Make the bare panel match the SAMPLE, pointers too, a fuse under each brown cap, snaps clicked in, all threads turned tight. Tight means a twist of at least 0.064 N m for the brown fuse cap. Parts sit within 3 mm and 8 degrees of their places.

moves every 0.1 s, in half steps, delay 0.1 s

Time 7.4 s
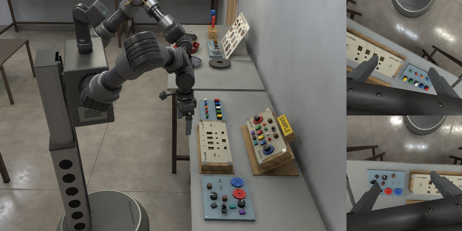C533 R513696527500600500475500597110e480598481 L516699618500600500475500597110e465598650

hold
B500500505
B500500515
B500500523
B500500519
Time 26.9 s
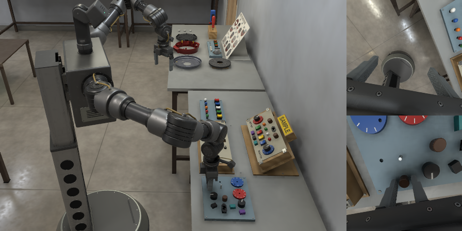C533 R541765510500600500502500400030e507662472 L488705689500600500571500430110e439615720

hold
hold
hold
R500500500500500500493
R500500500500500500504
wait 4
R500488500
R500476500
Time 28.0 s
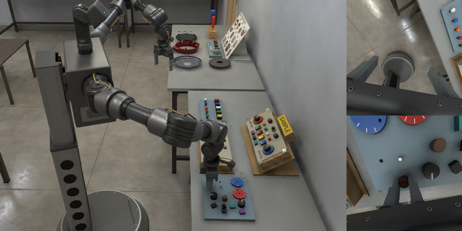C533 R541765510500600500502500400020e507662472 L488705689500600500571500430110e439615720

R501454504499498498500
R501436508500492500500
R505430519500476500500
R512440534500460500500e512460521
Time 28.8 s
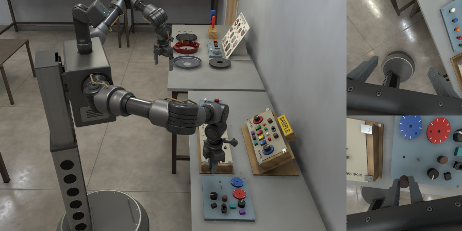C533 R545748520500600500542500409020e510652478 L488705689500600500571500430110e439615720

R538498591500388500500e543482593
R538500591500388500500e538480597
R538498592501388497500e532490593
R538500592499386498500e528502594
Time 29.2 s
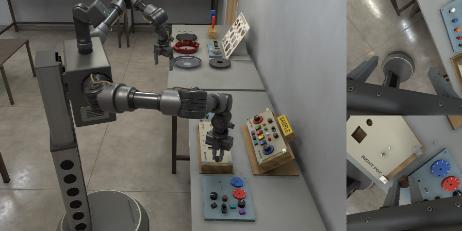C533 R553748537500600500592500461020e519649496 L489705689500600500571500430110e439614720

R538498591500386500500e524504594
R537500589500390500500e518498602
R535500583500400500500
R529500572499412498500
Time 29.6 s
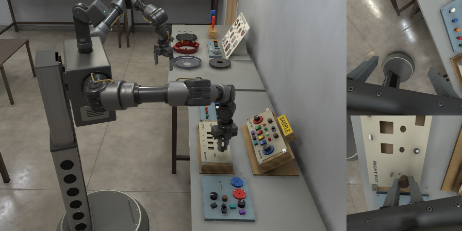C533 R560748555500600500593500536020e524649515 L489706689500600500571500430110e439614720

R522500554499432498500
R516504539500450500500
R510512520502470499500
R503516509
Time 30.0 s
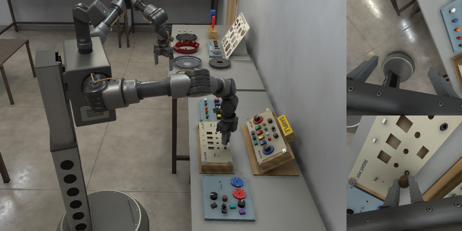C533 R565748567500600500565500576020e525648530 L488706689500600500571500430110e439614720

R501512502500496500500
hold
R500500500500500500500
hold
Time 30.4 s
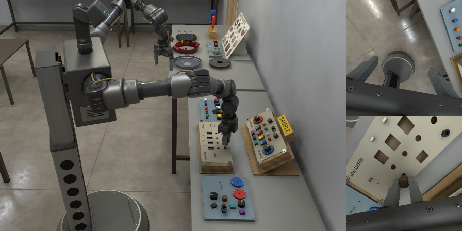C533 R566751569500600500560500580020e525650532 L489705689500600500571500430110e439614720

hold
R499502498
R499506498
R499508498
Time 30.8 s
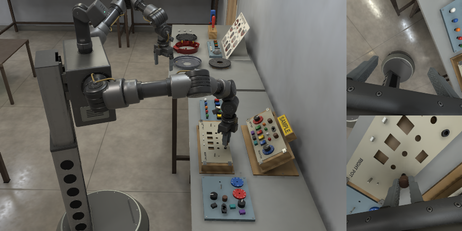C533 R566751569500600500560500580020e525650531 L488705689500600500571500430110e439614720

R499508498
R500508500
R500508500
R500508500
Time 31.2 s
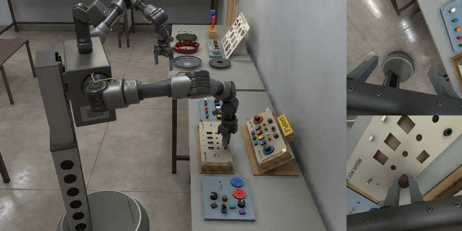C533 R566752568500600500560500580020e525651531 L488706689500600500571500430110e439614720

R500508500
R500508500
R500508500
R500508500
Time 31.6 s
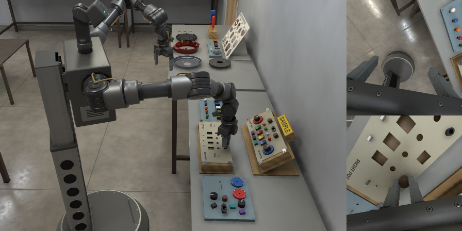C533 R566754568500600500560500580020e525652532 L488706689500600500571500430110e439614720

R500508500
hold
R500502500
hold
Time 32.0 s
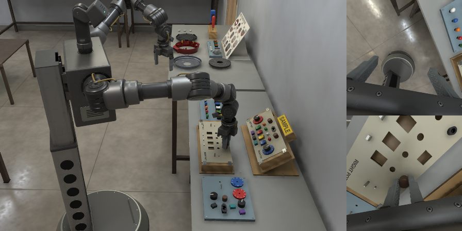C533 R566755568500600500560500580020e525653532 L488705689500600500571500430110e439614720

hold
R500502500500534500500
R500502500500570500500
R500502500502602499500
R501502502502618499500
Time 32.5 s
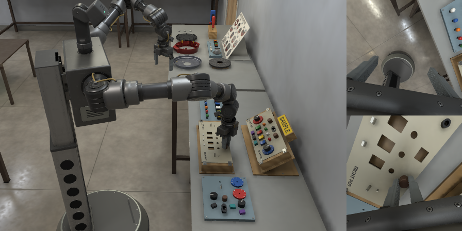C533 R566755568500600500576501565020e526655532 L488706689500600500571500430110e439614720

R501502502502630499500
R501502502500634500500
R501502502499634498500
R503502501499632498500
